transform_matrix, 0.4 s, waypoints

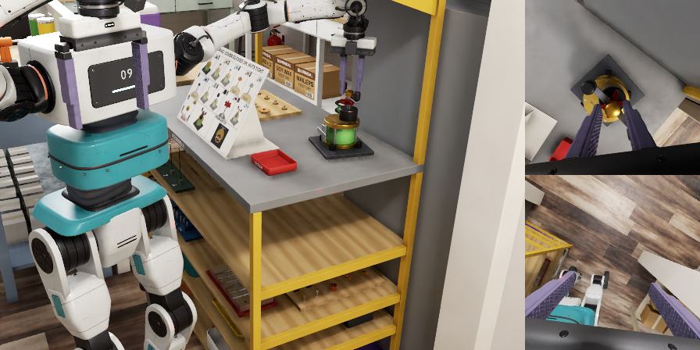R 385 -214 390, 0 0 -100, 0 -100 0, 128. L 264 730 190, 0 0 -100, 92 39 0, 36. Base. Camera 1231 -768 727, -60 68 -43, 75 67 1
right matrix: 1.000 0.000 0.000 0.385 0.000 -1.000 0.000 -0.214 0.000 0.000 -1.000 0.390; gripper: 0.128
left matrix: -0.388 0.922 0.000 0.264 0.922 0.388 0.000 0.730 0.000 0.000 -1.000 0.190; gripper: 0.036
base: 0.000 0.000 0.000

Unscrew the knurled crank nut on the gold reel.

right matrix: 1.000 0.000 0.000 0.385 0.000 -1.000 0.000 -0.215 0.000 0.000 -1.000 0.390
left matrix: -0.390 0.921 0.000 0.264 0.921 0.390 0.001 0.730 0.001 0.001 -1.000 0.190; gripper: 0.000
